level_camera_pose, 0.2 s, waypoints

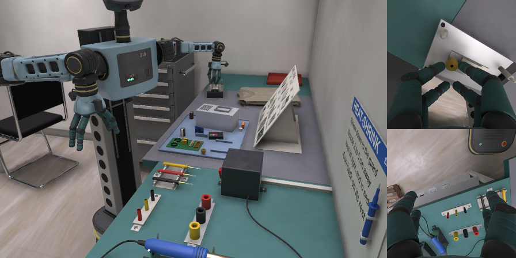R -303 382 792, 0 100 0, 60 0 80, 112, tips 19 -66 131, 19 66 131, -19 66 131, -19 -66 131. L 120 529 1897, -13 99 -4, 34 0 -94, 20, tips 19 18 131, 19 -18 131, -19 -10 128, -19 9 128. Base. Camera 602, -1 42 91, 100 2 0
R424596448500600500560500580112t500500500i500500500m500500500r500500500 L530632724487599496534500406020t500500500i500500500m500500500r500500500 B500500500

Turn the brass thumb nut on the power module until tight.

L531632722492599489580500440029t500504500i500495500m500491502r500509502
